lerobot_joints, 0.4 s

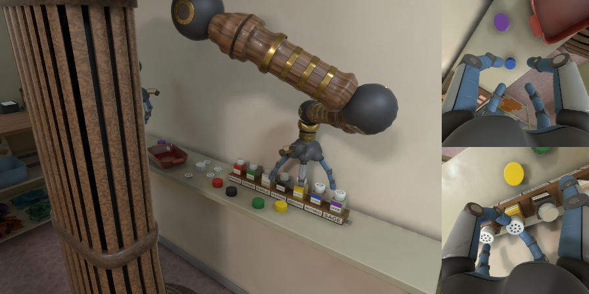R joints 78 67 -117 114 57 -76 23, 507 -373 958, 0 1 -100, 93 38 1, 31, tips 0 -25 162, 117 0 177, -1 25 162, -116 0 176. L joints -75 -55 81 115 55 -97 100, 441 559 1035, 1 0 -100, 0 -100 0, 75, tips 0 47 179, 47 0 179, 0 -47 179, -47 0 179. Torso joints 574. Base. Camera -485 -783 1531, 71 59 -39, 64 -77 1
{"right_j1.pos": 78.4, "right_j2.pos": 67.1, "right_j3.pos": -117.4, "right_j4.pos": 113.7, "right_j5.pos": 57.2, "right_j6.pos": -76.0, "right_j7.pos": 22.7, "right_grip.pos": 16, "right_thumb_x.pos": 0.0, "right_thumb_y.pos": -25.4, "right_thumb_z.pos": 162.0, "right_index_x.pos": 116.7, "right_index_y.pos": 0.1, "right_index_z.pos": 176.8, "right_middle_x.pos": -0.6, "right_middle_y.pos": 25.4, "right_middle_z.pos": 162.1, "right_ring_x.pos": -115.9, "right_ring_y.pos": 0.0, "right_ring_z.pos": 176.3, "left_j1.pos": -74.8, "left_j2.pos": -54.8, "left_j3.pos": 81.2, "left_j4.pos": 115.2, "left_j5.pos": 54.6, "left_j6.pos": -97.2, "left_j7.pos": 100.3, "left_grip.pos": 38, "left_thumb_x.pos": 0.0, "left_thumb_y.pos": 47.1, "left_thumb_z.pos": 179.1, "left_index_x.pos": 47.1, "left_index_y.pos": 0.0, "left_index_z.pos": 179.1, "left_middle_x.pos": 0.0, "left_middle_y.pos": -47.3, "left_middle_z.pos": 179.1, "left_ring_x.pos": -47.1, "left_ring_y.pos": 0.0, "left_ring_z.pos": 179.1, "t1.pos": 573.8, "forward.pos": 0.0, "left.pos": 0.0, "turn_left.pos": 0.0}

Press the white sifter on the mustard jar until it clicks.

{"right_j1.pos": 78.5, "right_j2.pos": 67.2, "right_j3.pos": -117.2, "right_j4.pos": 114.2, "right_j5.pos": 57.3, "right_j6.pos": -76.3, "right_j7.pos": 22.9, "right_grip.pos": 17, "right_thumb_x.pos": 0.0, "right_thumb_y.pos": -27.2, "right_thumb_z.pos": 161.9, "right_index_x.pos": 116.6, "right_index_y.pos": 0.1, "right_index_z.pos": 176.9, "right_middle_x.pos": -0.4, "right_middle_y.pos": 27.0, "right_middle_z.pos": 162.0, "right_ring_x.pos": -115.5, "right_ring_y.pos": 0.0, "right_ring_z.pos": 176.5, "left_j1.pos": -74.8, "left_j2.pos": -54.8, "left_j3.pos": 81.2, "left_j4.pos": 115.2, "left_j5.pos": 54.6, "left_j6.pos": -97.2, "left_j7.pos": 100.3, "left_grip.pos": 38, "left_thumb_x.pos": 0.0, "left_thumb_y.pos": 47.2, "left_thumb_z.pos": 179.1, "left_index_x.pos": 47.2, "left_index_y.pos": 0.0, "left_index_z.pos": 179.0, "left_middle_x.pos": 0.0, "left_middle_y.pos": -47.4, "left_middle_z.pos": 179.1, "left_ring_x.pos": -47.2, "left_ring_y.pos": 0.0, "left_ring_z.pos": 179.0, "t1.pos": 573.8, "forward.pos": 0.0, "left.pos": -0.1, "turn_left.pos": 0.0}
